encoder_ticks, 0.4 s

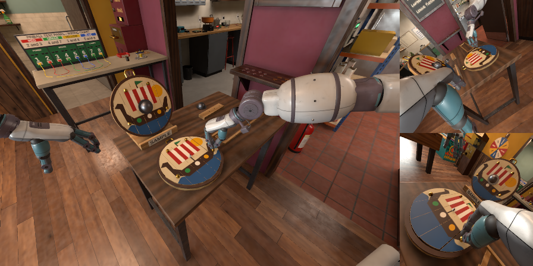R joints 133 71 -122 117 87 -35 -1, 647 -285 888, 0 0 -100, 69 72 0, 0, tips 21 55 152, 31 65 155, 6 62 153. L joints -31 126 44 102 136 -40 -54, 707 238 971, 0 0 -100, -30 96 0, 119, tips 21 14 152, 30 -130 154, 6 -130 154. Torso joints 421. Base. Head -23 41. Camera 219 -33 1382, 70 -29 -65, -39 -92 0
3562,2854,662,3375,3035,1653,2032,0,21,55,152,31,65,155,6,62,153,1697,3483,2554,3211,3593,1593,1433,119,21,14,152,30,-130,154,6,-130,154,421,0,0,2048,1789,2512

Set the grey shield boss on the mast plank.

3561,2797,659,3288,2983,1665,2176,58,21,16,153,31,98,155,5,97,154,1696,3483,2554,3211,3593,1594,1433,119,21,14,152,30,-130,154,6,-130,154,422,0,0,2048,1789,2512
